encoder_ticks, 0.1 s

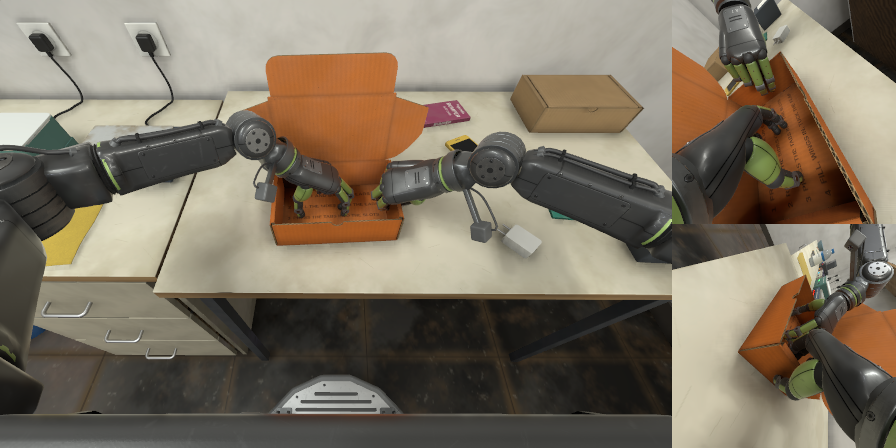R joints 64 52 -76 108 84 -43 -52, 477 -114 39, 43 7 -90, -6 100 5, 7, tips 15 34 124, 23 56 124, 6 56 124, -10 41 62, -22 40 57. L joints 76 32 -90 90 97 -49 -32, 476 28 16, 0 -1 -100, -13 99 -1, 72, tips 15 -2 124, 24 -91 125, 6 -87 124, -10 -41 64, -21 -39 58. Torso joints 409. Base. Head 0 55. Camera 89 -1 517, 57 0 -82, 0 -100 0
2777,2643,1182,3282,3008,1559,1459,7,15,34,124,23,56,124,6,56,124,-10,41,62,-22,40,57,2918,2417,1021,3076,3154,1489,1686,72,15,-2,124,24,-91,125,6,-87,124,-10,-41,64,-21,-39,58,409,0,0,2048,2049,2674

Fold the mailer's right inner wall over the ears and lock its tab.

2769,2646,1185,3272,3031,1567,1437,0,19,68,107,20,41,117,5,40,115,-10,42,59,-21,40,55,2899,2414,1012,3064,3149,1497,1672,68,15,-5,125,23,-89,126,6,-89,125,-10,-41,64,-21,-39,59,408,0,0,2048,2047,2672
